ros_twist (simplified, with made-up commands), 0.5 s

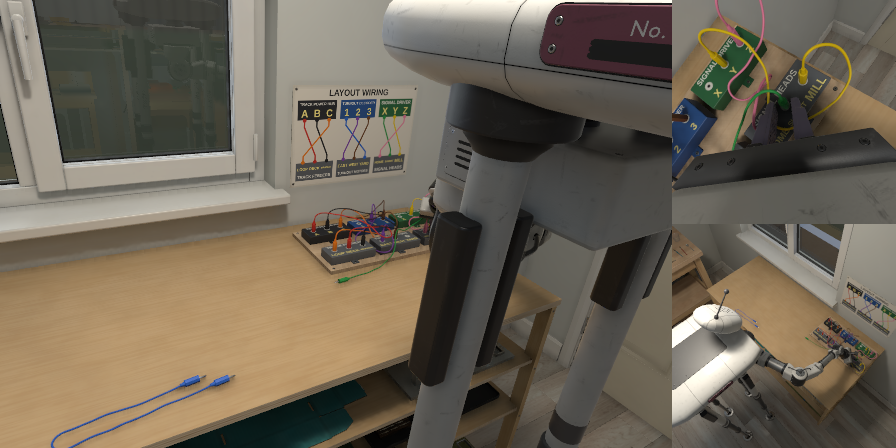R 793 -475 62, 47 -46 -76, -70 -71 0, 21. Base. Camera -133 454 616, 78 -47 -41, -49 -87 7

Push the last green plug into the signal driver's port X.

twist: {linear: {x: -0.077, y: 0.092, z: 0.117}, angular: {x: 0.15, y: 0.15, z: -0.09}}
gripper: {position: 0.021}
cmd_vel: {linear: {x: 0.000, y: 0.000}, angular: {z: 0.000}}
